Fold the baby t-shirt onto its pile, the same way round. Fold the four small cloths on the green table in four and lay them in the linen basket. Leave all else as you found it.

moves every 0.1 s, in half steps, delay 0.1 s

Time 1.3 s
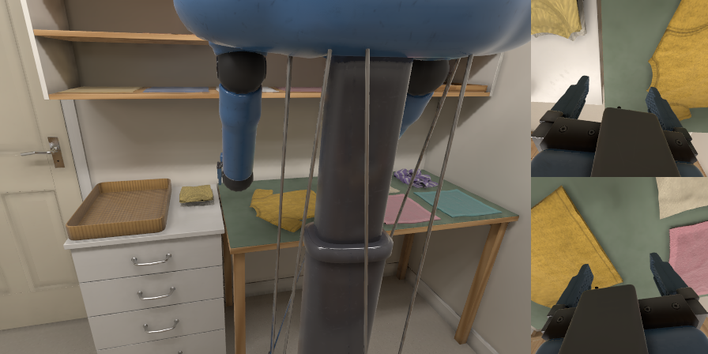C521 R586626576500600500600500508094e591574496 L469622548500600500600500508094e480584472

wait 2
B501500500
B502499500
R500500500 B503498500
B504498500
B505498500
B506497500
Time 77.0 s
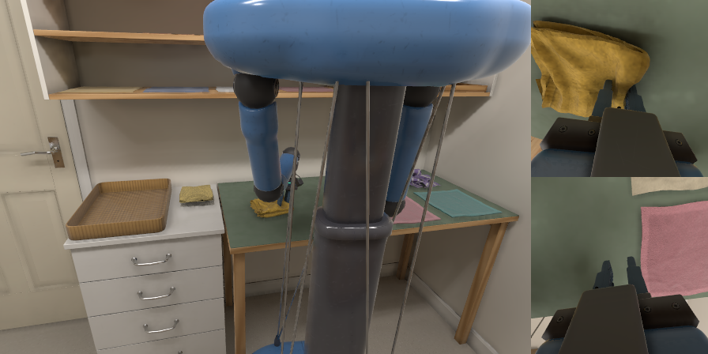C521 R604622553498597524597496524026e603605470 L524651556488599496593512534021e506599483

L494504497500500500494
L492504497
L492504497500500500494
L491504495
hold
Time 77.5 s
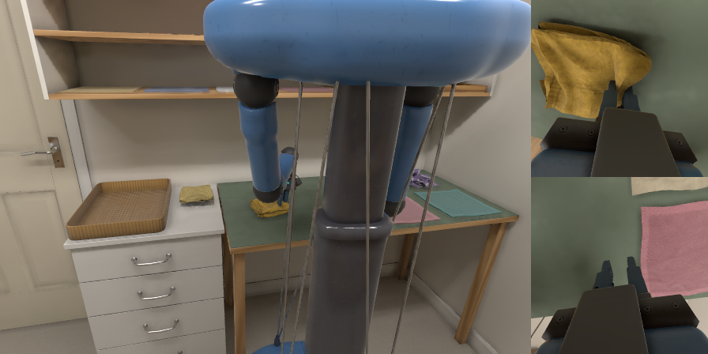C521 R604622553498597524597496524026e603605470 L523651555489599496593512534012e505599482

L494506497
L494506497500500500495
hold
L495506497498500500495
L495506497498498502495
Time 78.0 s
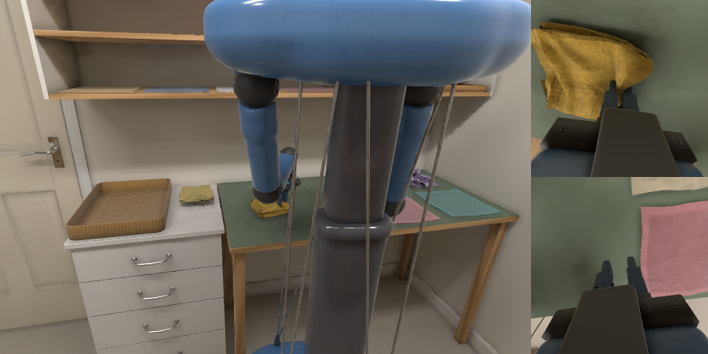C521 R604622553498597524597496524026e603605470 L522651555489599496594511533009e504599482

L496506499500498502495
L495506497500500500495
L495506497
hold
hold
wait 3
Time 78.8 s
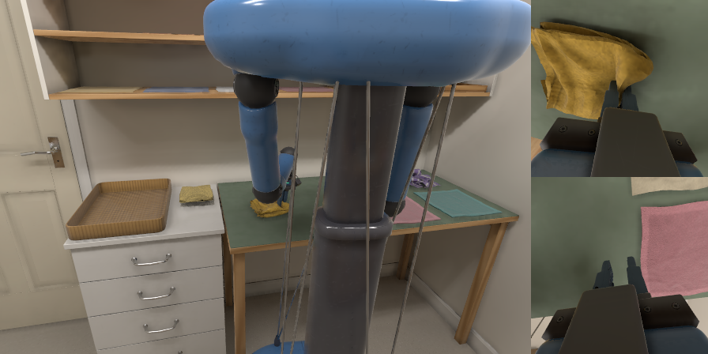C521 R604622553498597524597496524026e603605470 L522651555489599497593511534009e504600482

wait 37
L494496497501502504500
L492484497501502508500
L490472499503502510500
L490460501508504511500
L490456501508506513500
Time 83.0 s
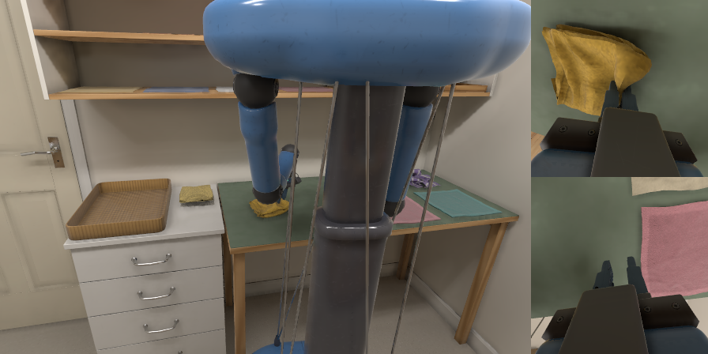C521 R604622553498597524597496524026e603605470 L520646555484599499593515533008e505600481

L488454502508506515500
L486454502508508515500
L484456502508512515500
L482456504508516517500
L480458505508516517500
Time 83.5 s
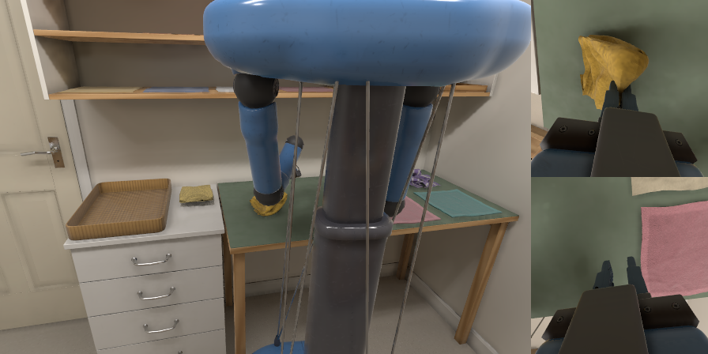C521 R604622553498597524597496524026e603605470 L517634556471595510593525526008e506600479

L478458505508514517500
L477460507508514517500
L477462507508516517500
L475464508508516515500
L471468510506518511500
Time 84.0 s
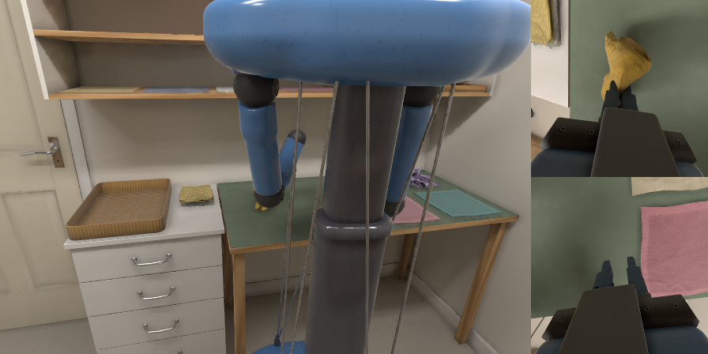C521 R604622553498597524597496524026e603605470 L510623558460589523591538515008e506601477

L469472510501520508500
L467474513499520506500
L468474515499520506500
L466474517499522504500
L462476517499520504500
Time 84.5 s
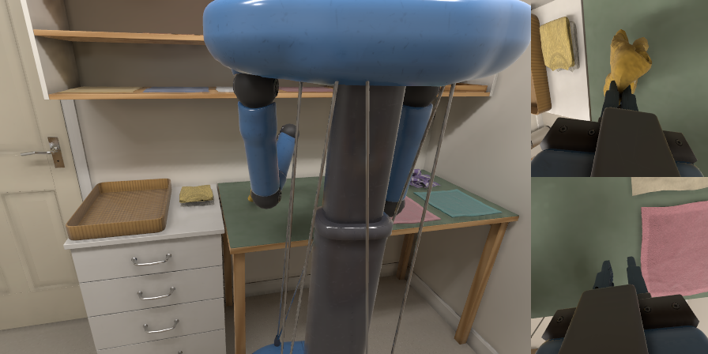C521 R604622553498597524597496524026e603605470 L502615562459586531590544498008e503601476

L464482517499518504500
L470486514499516504500
L477488511499512504500
L483492508499510504500
L492496503500506502500
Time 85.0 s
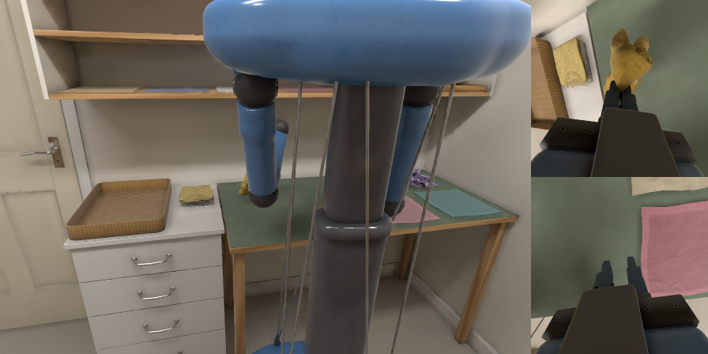C521 R604622553498597524597496524026e603605470 L493611566461585536587547483008e501601478

hold
hold
hold
hold
hold
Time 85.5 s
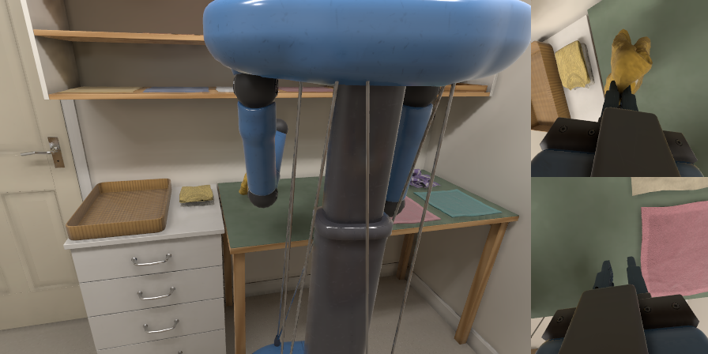C521 R604622553498597524597496524026e603605470 L493610566462585537587547483008e501601477

hold
hold
hold
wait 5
L488496498498504500500
L473492494498510502500
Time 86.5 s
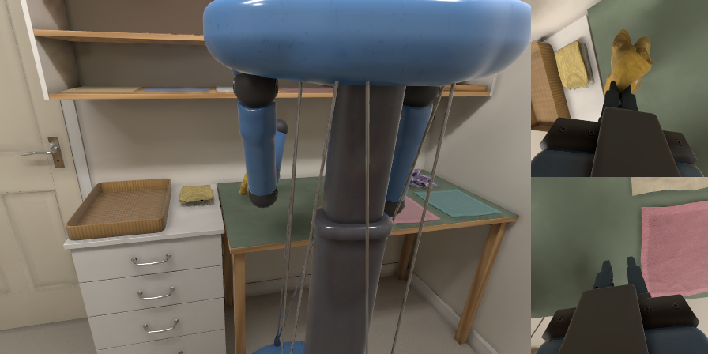C521 R604622553498597524597496524026e603605470 L493610566462585537587547482008e501601477

L458490490497516505500
L447488485497520505500
L443486486497522505500
L443488486497522505500
L445488485495522505500
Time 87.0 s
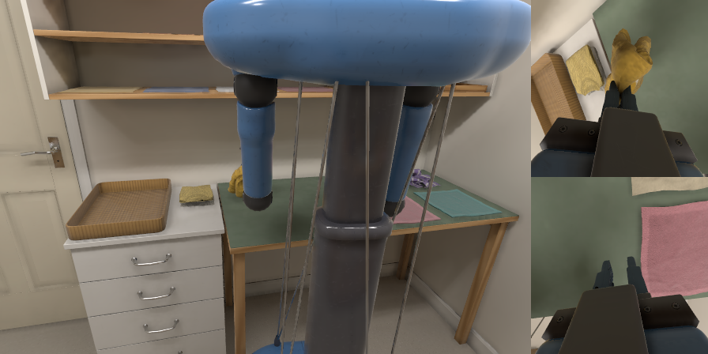C521 R604622553498597524597496524026e603605470 L478607563466585541580549464008e496603473

L447488485495522505500
L447490485497522505500
L447492485497520505500
L449492485497520505500
L450492487497522505500
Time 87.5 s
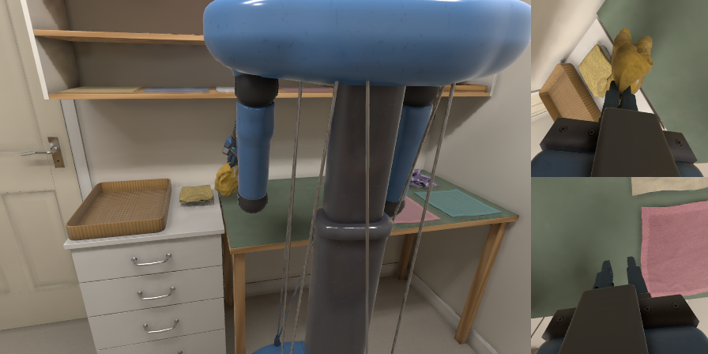C521 R604622553498597524597496524026e603605470 L463605559472585544568550447008e491603471

L450496487495522505500
L451496485495522505500
L451498485497524505500
L451498485497524505500
L453498484497524505500
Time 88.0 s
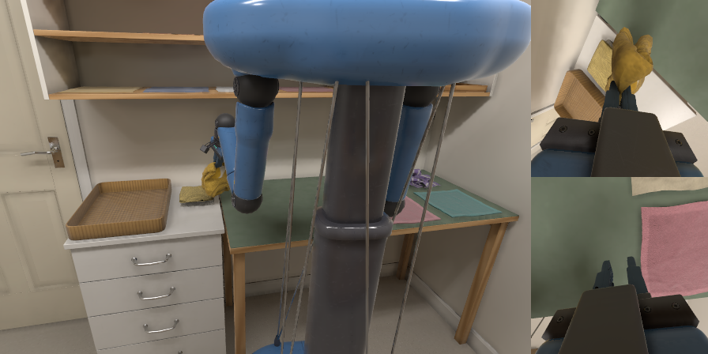C521 R604622553498597524597496524026e603605470 L449604555478586546552550431007e487603470

L454498486495524505500
L454498486495524505500
L455498484497524505500
L455500484497524505500
L456500486495522505500
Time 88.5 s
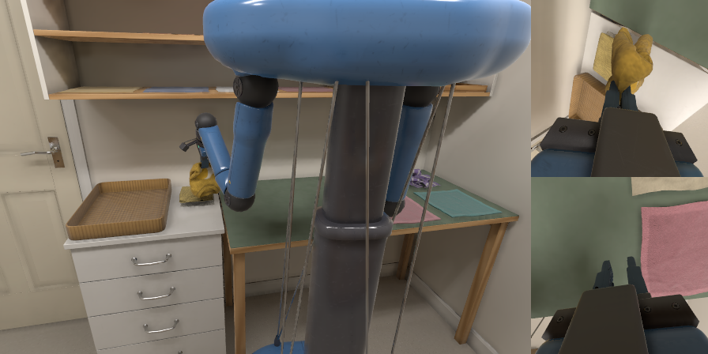C521 R604622553498597524597496524026e603605470 L438604551485587547535549420007e482602471

L462498487497520505500
L468498488497518505500
L477498491496514503500
L483498494498510502500
L491500495
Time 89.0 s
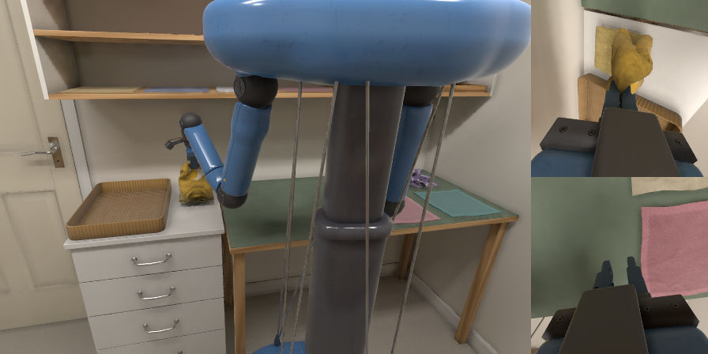C521 R604622553498597524597496524026e603605470 L428604548490588546518547414007e475600474

L498500498500502500500
hold
hold
hold
hold
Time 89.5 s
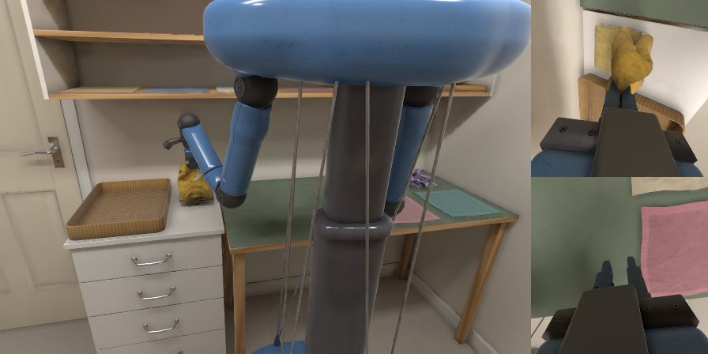C521 R604622553498597524597496524026e603605470 L428604548491588546518547414007e475600474

hold
hold
hold
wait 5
L503504492498500500500
L506510483494500499500
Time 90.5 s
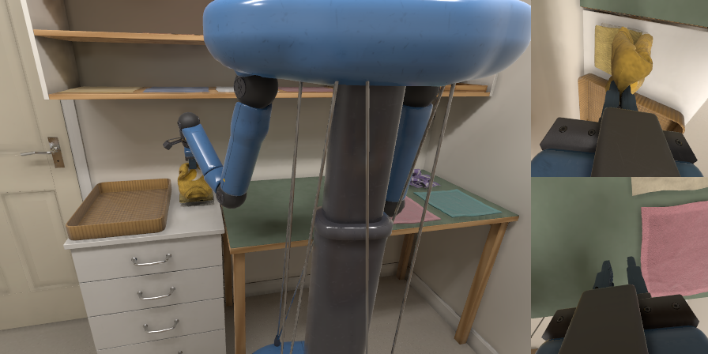C521 R604622553498597524597496524026e603605470 L428604548491588546518547414007e476600473

L505516477490500497500
L505520475486500498500
L503524481485500496500
L503524490485500496500
L499524496486498498500
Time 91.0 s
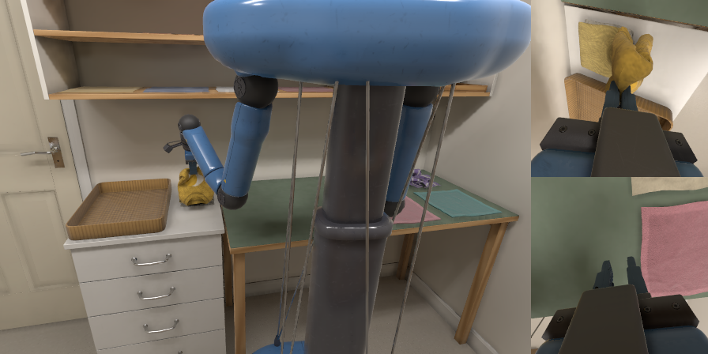C521 R604622553498597524597496524026e603605470 L429609543493593536519536409007e476601473

L499526504486500498500
L498526512485500496500
L497524519485500496500
L497520521488500498500
L495516523490500497500
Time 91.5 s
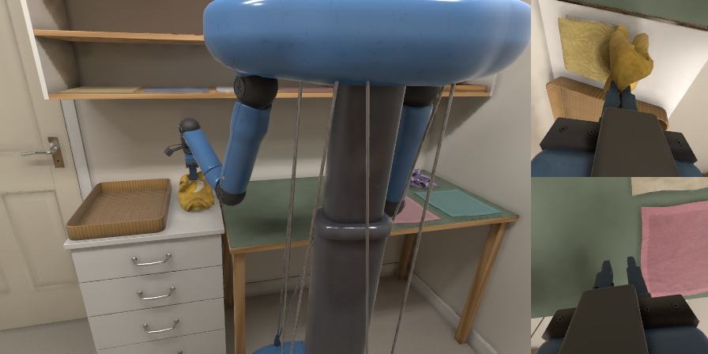C521 R604622553498597524597496524026e603605470 L428617546496597522520523405007e474598479

L493514525492500497500
L494512527492500499500
L494510527492500499500
L494508529494500499500
L494508531494500499500
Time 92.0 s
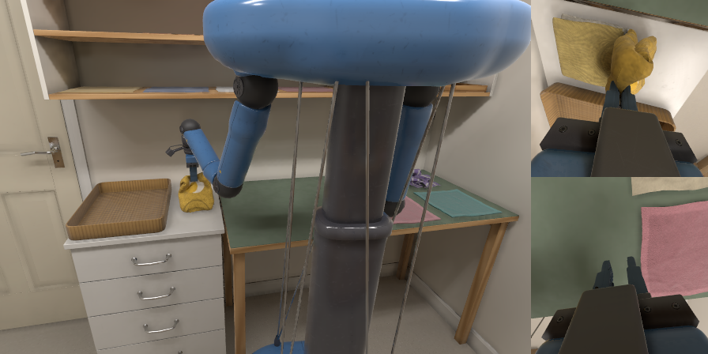C521 R604622553498597524597496524026e603605470 L427620553497599514521514403007e470595486

L494508531494500499500
L492508529494500499500
L494510527492500499500
L494512527492500499500
L494512529494500497500
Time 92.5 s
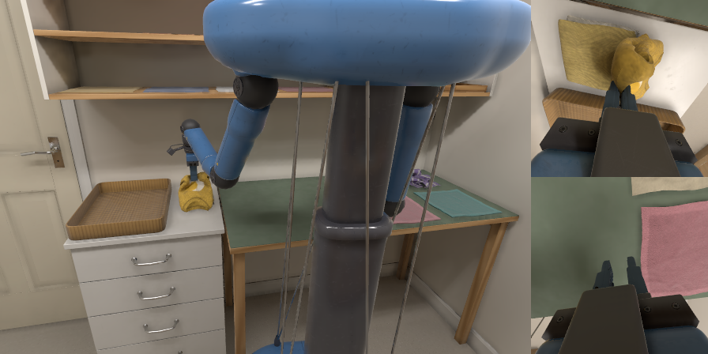C521 R604622553498597524597496524026e603605470 L425623561498600508521508403007e468590493

L494512527494500497500
L494512527492500499500
L494512527492500499500
L495512525492500499500
L495512523494500499500
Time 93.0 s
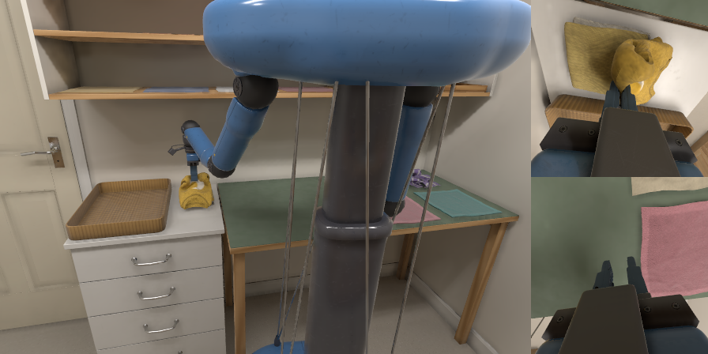C521 R604622553498597524597496524026e603605470 L423627569500600499521499402007e464582503

L495510521496500499500
L496506515496500499500
L497504510
hold
hold
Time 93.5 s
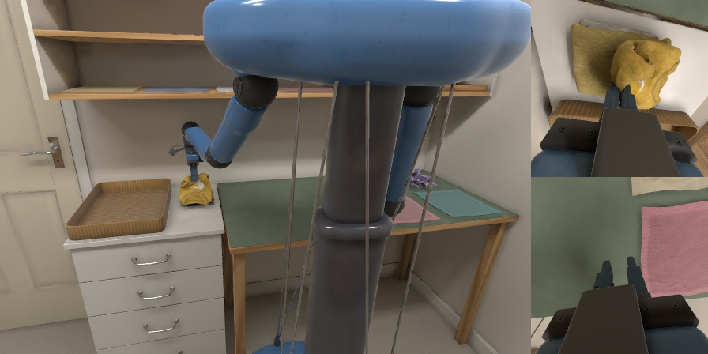C521 R604622553498597524597496524026e603605470 L422630574501600495521495402007e462577508

hold
hold
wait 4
L499500506
L498504512
L499508520
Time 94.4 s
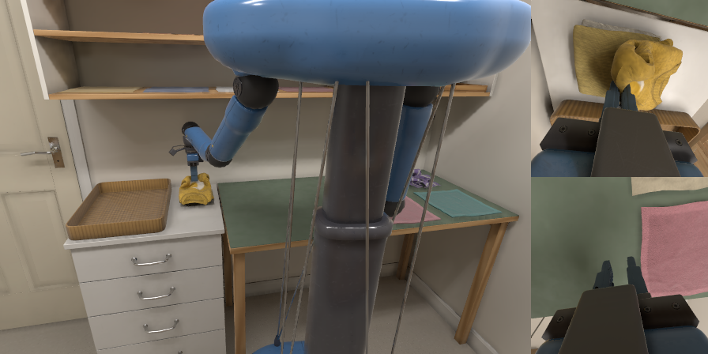C521 R604622553498597524597496524026e603605470 L422630575501600496521495402007e462577508

L497510525
L497512525
L497514523
L497516521
L497518519
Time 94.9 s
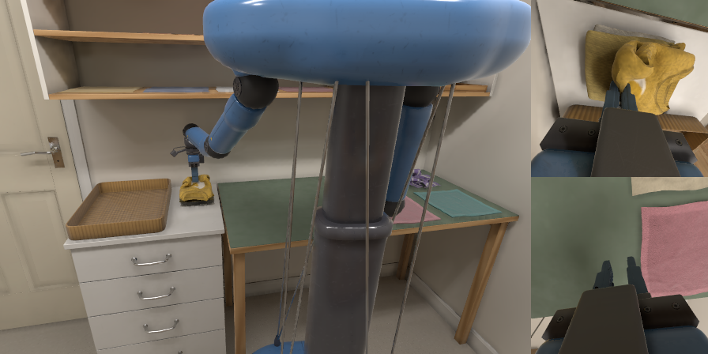C521 R604622553498597524597496524026e603605470 L422634582501600495521495402007e459569515

L498516514502500502500
L498516512
L499514508
L499508504502500500500
L500506502
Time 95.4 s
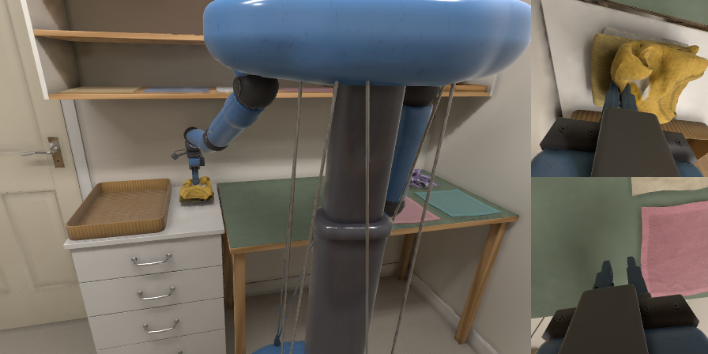C521 R604622553498597524597496524026e603605470 L421638585501600497521496402007e458565518

hold
hold
hold
L501500504502500500500
L501502508504500501500
L503502510504500501500
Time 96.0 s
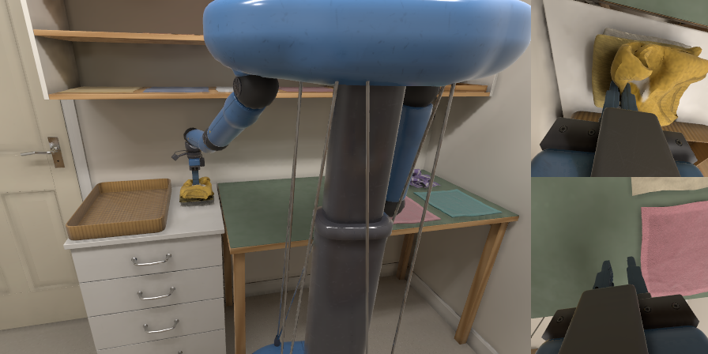C521 R604622553498597524597496524026e603605470 L421639586501600498521498402007e459565518

L503502508504500501509
L501500506
hold
hold
hold
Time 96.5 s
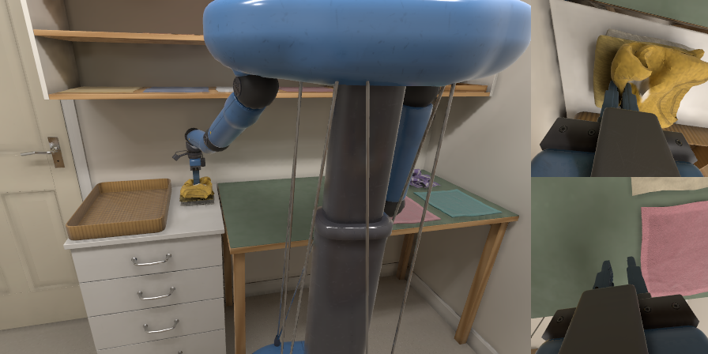C521 R604622553498597524597496524026e603605470 L422639587500600500521500402016e459565518

hold
L500500500500500500512
L501498504502500500500
L499496508504500501510
L497498510506500501500
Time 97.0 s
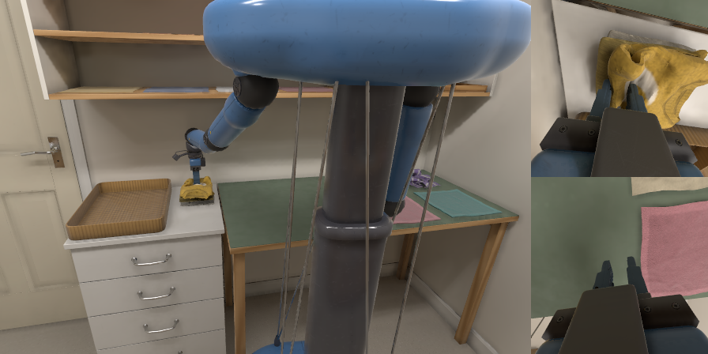C521 R604622553498597524597496524026e603605470 L422639588500600502521502402038e459565518

L498498512508500501500
L496496513508500503500
L496496513508500503500
L496498517510500503500
L495498523512500502500
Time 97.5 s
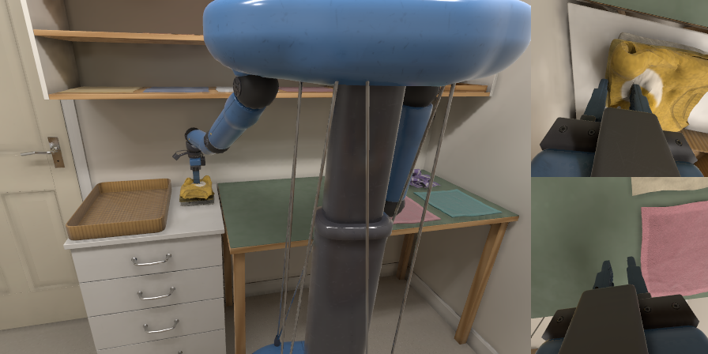C521 R604622553498597524597496524026e603605470 L421638592498599510521510403038e460567517

L495496525514500502500
L493494525515500504500
L493494525513500504500
L495488523512500502500
L496476517510500503500
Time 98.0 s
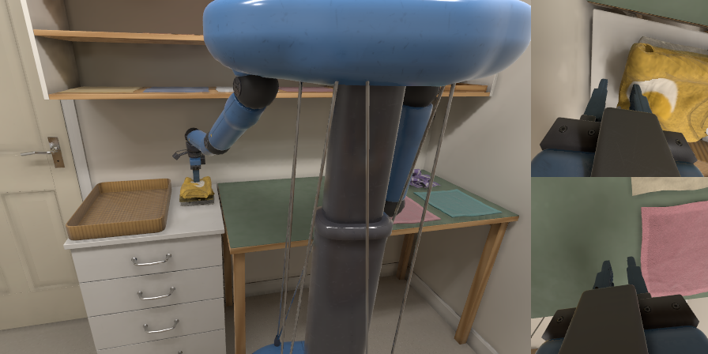C521 R604622553498597524597496524026e603605470 L419636599495597523521523405038e460568516

L497466508506500501500
L501454496
L504450483
L506454473
L506464469
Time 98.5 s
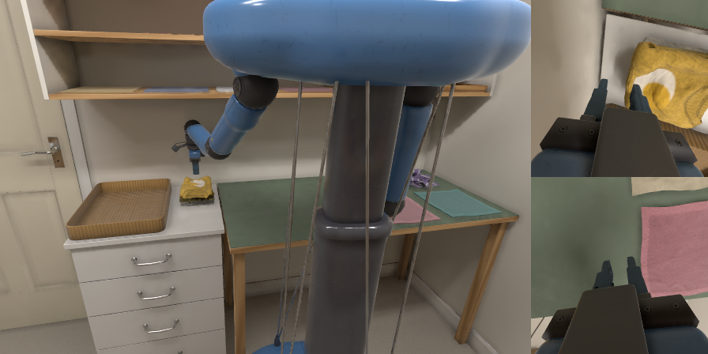C521 R604622553498597524597496524026e603605470 L420625597495597525520526406038e461573512

L503482479
L501494494
hold
hold
L501504494500500500496
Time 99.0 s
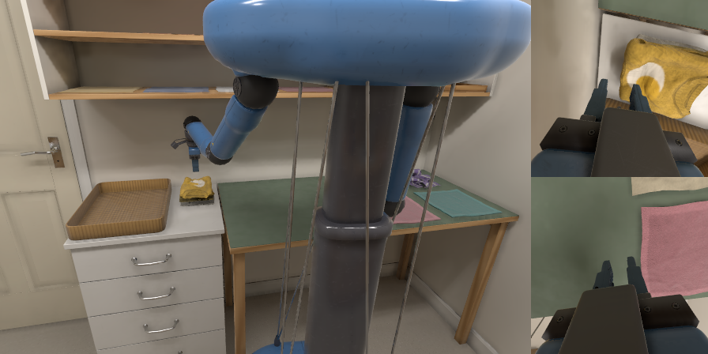C521 R604622553498597524597496524026e603605470 L420622594495597525520526406038e462575510

L502508486498500500489
L501514476
L500516474498500498488
L503520475496500499500
L503522479496500499493
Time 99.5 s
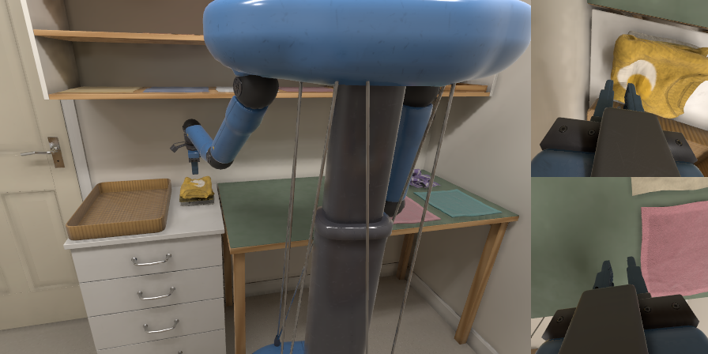C521 R604622553498597524597496524026e603605470 L420626589495597523521524405021e463579507

L502522484496500499500
L500524488
L497528492498500500500
L493530495
L490524497
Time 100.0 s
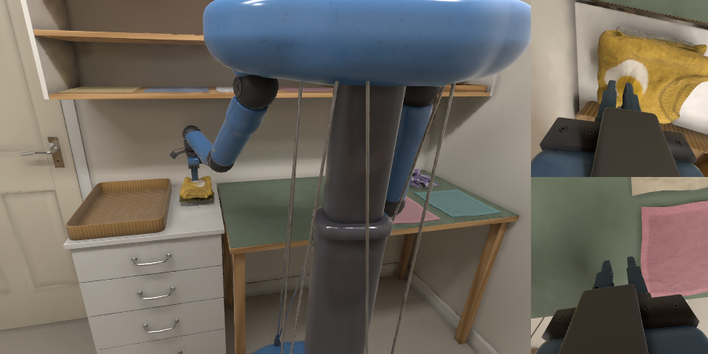C521 R604622553498597524597496524026e603605470 L420633585496598521521521404014e463581505

L488520498
L480512501
L475506506
L471504510
L469504510
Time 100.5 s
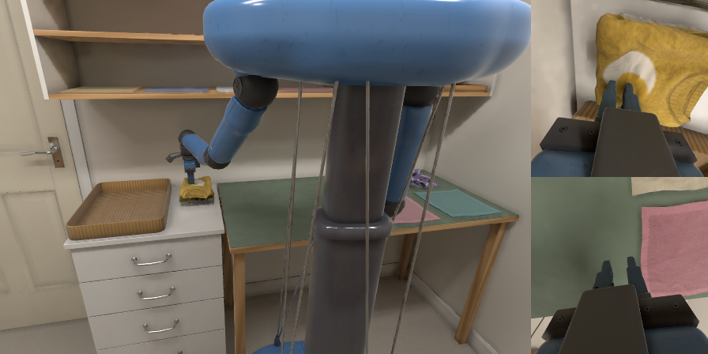C521 R604622553498597524597496524026e603605470 L414637587496598521521521404014e459577507

L471506510
L473508510
L477508509
L483508506
L486508504
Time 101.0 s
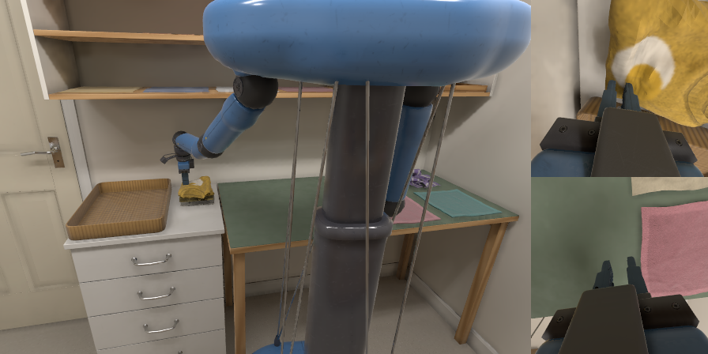C521 R604622553498597524597496524026e603605470 L407640589496598520521521404014e454568512

L492506501
L496490499
L500472498
L505458491
L510450486502500500500
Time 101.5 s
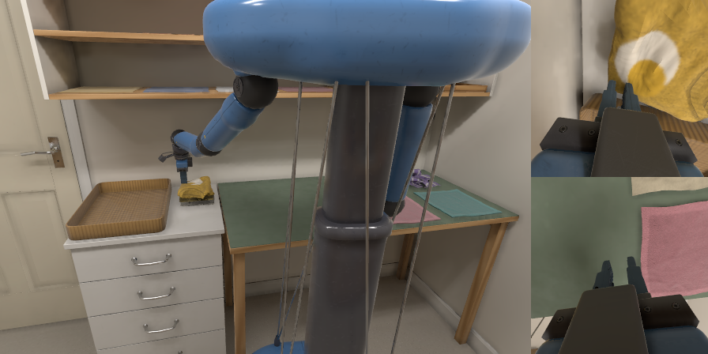C521 R604622553498597524597496524026e603605470 L406636589496598521521521404014e453568512

L517450479504500501500
L524456472506500501500
L528466470506500501500
L528472470506500501500
L527482474
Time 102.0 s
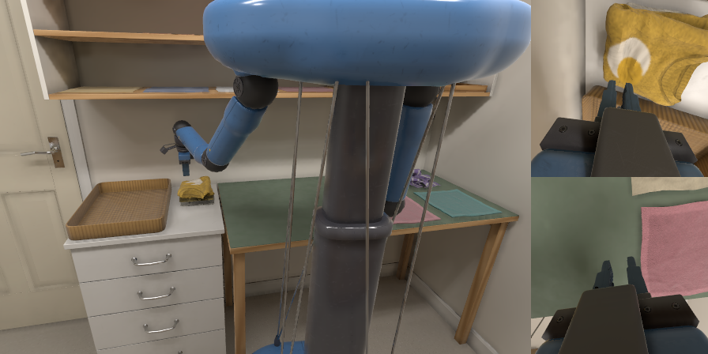C521 R604622553498597524597496524026e603605470 L413624581494596526520527406014e461582501

L520490481502502500500
L511494490
hold
L500500500
hold
R498500500500498500500 L502500498
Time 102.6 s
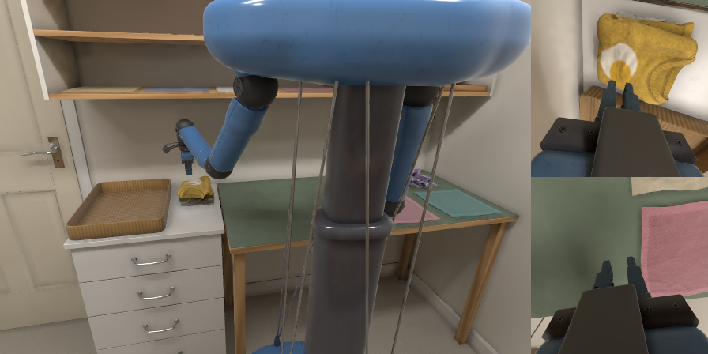C521 R604622553498597524597496524026e603605470 L415622579494596527520528406014e462585499

R490502501500492500500 L512500496
R480504505498486498500 L527500492498500500503
R469506508497478496500 L543500488498502498500
R459508510497472496500 L554502484498502498505
R457510510495470497500 L558502484498502498500
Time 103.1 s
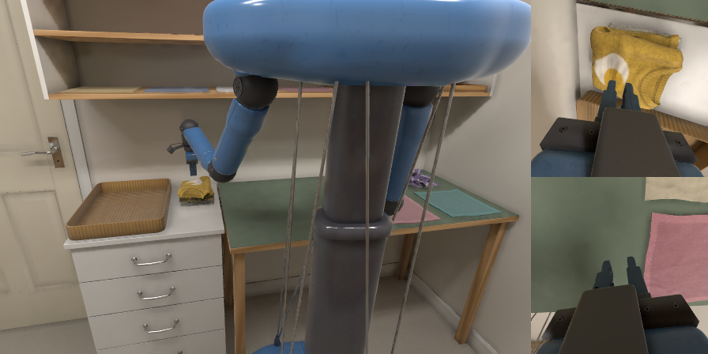C521 R597624555497598522592494540026e602604472 L424622576495596526519526405014e467589496

R457510510495470497503 L560502483496504499507
R455508510495470497500 L560504483496504499500
R455508510495468497500 L561506485498504498509
R455510510497468496500 L559506488498502498500
R455510510497470496500 L559504488496502499506
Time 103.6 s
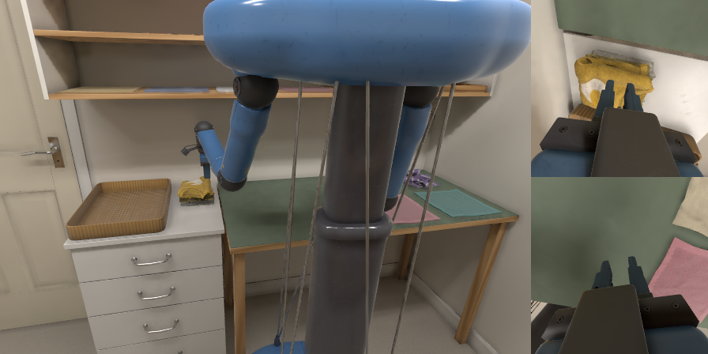C521 R585627558495599516575493565029e599603478 L441624572497597524516524404023e476594491

R457510510495470497500 L559504488496504499500
R457508510495470497500 L559506490495504497500
R455510510495470497500 L559508490494502497500
R455510510495468497500 L559508490494502499500
R457510510497468496500 L559510490492504499500
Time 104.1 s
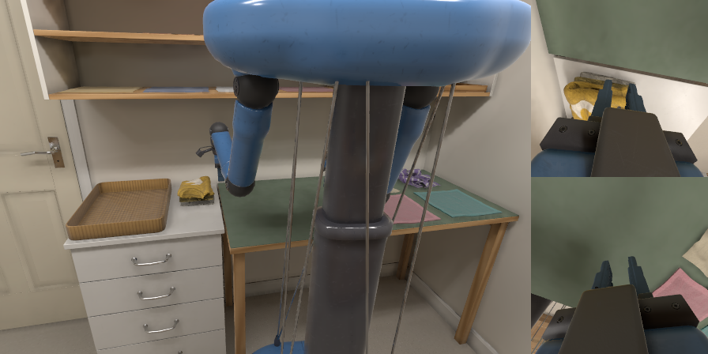C521 R573630562495599510552494585029e595602484 L457626568499598519514519403025e482597487

R457508510497470496500 L557510492492504499504
R455508510495470497500 L557512492492502499500
R455508510495470497503 L559514492490502499500
R455510510497470496500 L560516494490504499500
R457510510497470496500 L558518494492504499500
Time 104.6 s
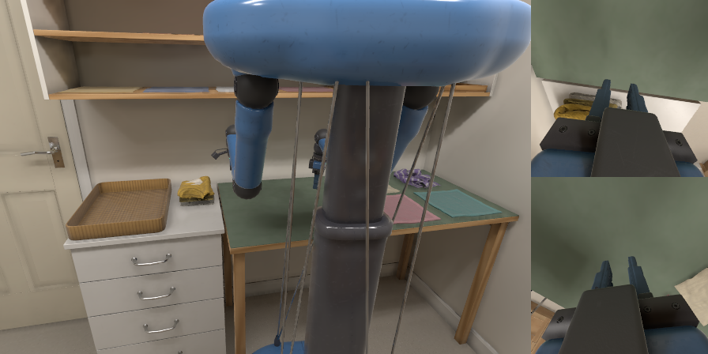C521 R561632564496600505528496596030e591599490 L472629566499599511512511401029e487598486

R457508512495470497500 L558518494492504499500
R457508510495470497500 L558518494492502497500
R461508510497472496500 L552518497492502497500
R465506509497476496500 L544516498492502499503
R473504506498482498500 L534510497494502501500
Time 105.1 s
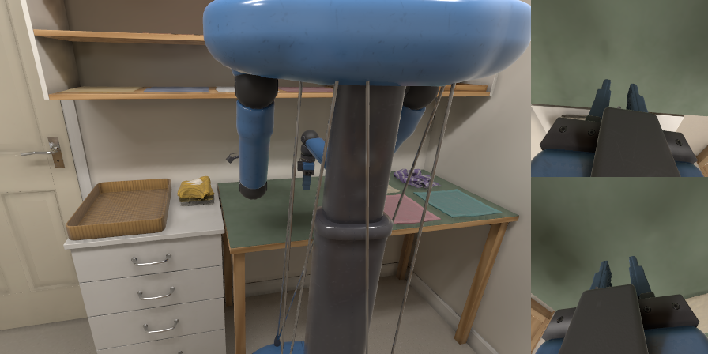C521 R550635568499600501500499600032e585596496 L487634564500600503509502400029e492598486

R482504503498488500500 L524506499
R492502501500494500500 L512504500
hold
L500498498500500498500
hold
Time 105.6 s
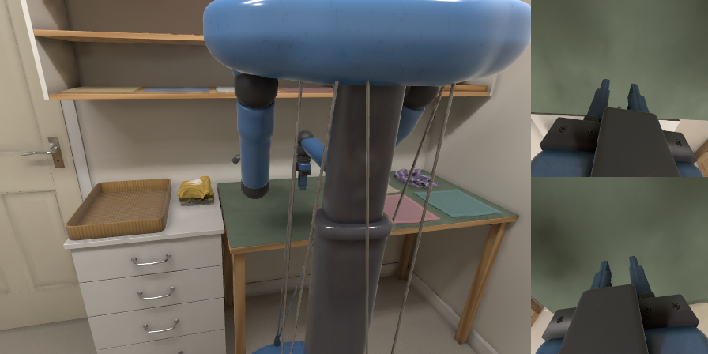C521 R547636568500600500492500600032e582594499 L492636564500600501508501400032e494598487

L500500500
hold
hold
hold
B500498500
B500494501
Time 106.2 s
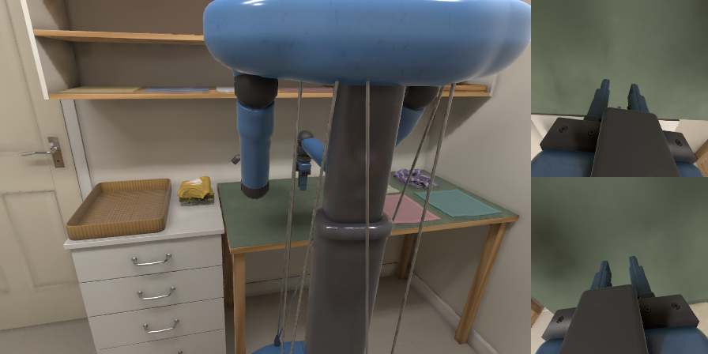C521 R547636568500600500492500600032e583594499 L492636564501600500508500400032e494598487

B500488502
B500481502
B500473503
B500467504
B501462505
